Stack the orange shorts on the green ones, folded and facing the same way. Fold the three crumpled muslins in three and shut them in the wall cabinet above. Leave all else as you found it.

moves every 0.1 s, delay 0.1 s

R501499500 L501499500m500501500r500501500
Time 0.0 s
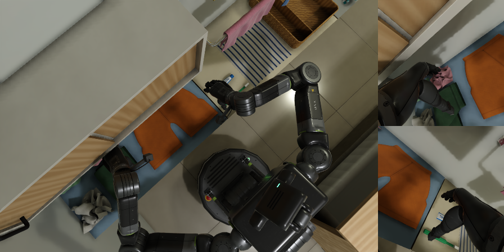C583 R533760315500600500432500573096t515488623i521606624m504606625r487607622l472604602e619734330 L441737253500600500568500426096t515512623i521394624m504394625r487393622l472396602e454735172

R501500499500498500500t500501500i500499500r500496500l500498501 L505508503500503500500t500499500i500501500r500504500l500502501
R501502497500494500500t500508502i500496501m500498500r500494500l500496502 L510523508500507500500t500492502i500504501m500502500r500506500l500504502
R500504496500492500500t500502501i500498501m500497500r500498500l500499501 L515532512500510500500t500498501i500502501m500503500r500502500l500501501
R500504496500491501500t500505501i500495501m500495500r500496500l500499501 L516533514500511500500t500495501i500505501m500506500r500504500l500501501
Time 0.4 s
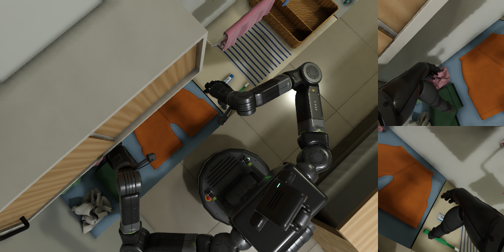C583 R533761314500600500428501570096t515492624i521603625m504605625r488602622l472601604e619734330 L444743256500600500563500422096t515508624i521397625m504395625r487398622l472399604e454737172

R501504496500491501500t500505500i500494500m500495500r500495500l500495503 L517530516500511500500t500495500i500506500r500505500l500505503
R501505496500491500500i500495500m500495500 L518527517500511500500i500505500m500505500
R501505496500491500500t500504500i500496500m500495500r500495500 L518522518500512501500t500496500i500504500m500505500r500505500
R501505496501492501500t500504500i500495500m500495500r500495500l501497501 L517519520500513502500t500496500i500505500m500506500r500505500l501503501
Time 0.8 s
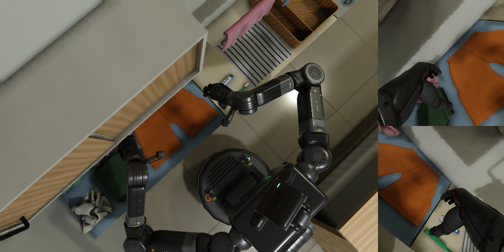C583 R533763313500600500420500561086t515497625i521597625m504600625r488598622l472598606e622735329 L450755262500600499551499414086t515503625i521403625m504401625r488402622l472402606e456745172

R501505496501492501500t500505500i500495500m500495500r500495500l501497501 L518517523500514503500t500495500i500505500m500505500r500505500l501503501
R501505496500491501500t500504500i500496500m500495500r500495500 L517516526500514503500t500496500i500504500m500505500r500505500l500502501
R502506496500491501500t500504500i500495500m500495500r500495500l500494502 L515514530500514504500t500496500i500505500m500505500r500505500l500506502
R502506495501491502500t500504500i500495500m500495500r500495500l500493502 L514514534500514504500t500496500i500505500m500505500r500505500l500507502
